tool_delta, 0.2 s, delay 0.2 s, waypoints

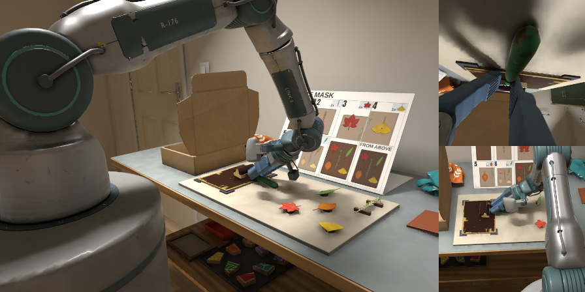R 87 338 958, -53 62 58, -80 -15 -58, 22. Base. Camera 1176, -1 25 97, 100 6 0

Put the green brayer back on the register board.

R502498504500500499500 B500501500
